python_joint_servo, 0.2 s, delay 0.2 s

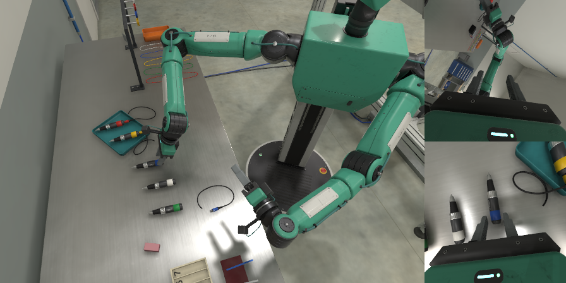R joints 44 85 -58 110 -124 76 90, 500 -591 42, 22 -36 -91, -86 -52 0, 34. L joints 64 -17 -39 38 119 -95 33, 578 -255 234, -67 -74 -1, 30 -28 91, 52. Torso joints 638. Camera 999 -200 936, -57 -19 -80, -31 95 0
right.servo_j([0.761, 1.479, -1.016, 1.915, -2.168, 1.327, 1.565])
right.gripper.move(0.034)
left.servo_j([1.125, -0.300, -0.688, 0.662, 2.079, -1.651, 0.576])
left.gripper.move(0.052)
torso.move(0.638)

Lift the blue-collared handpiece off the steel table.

right.servo_j([0.729, 1.452, -1.035, 1.855, -2.199, 1.268, 1.557])
left.servo_j([1.124, -0.299, -0.689, 0.665, 2.078, -1.650, 0.577])
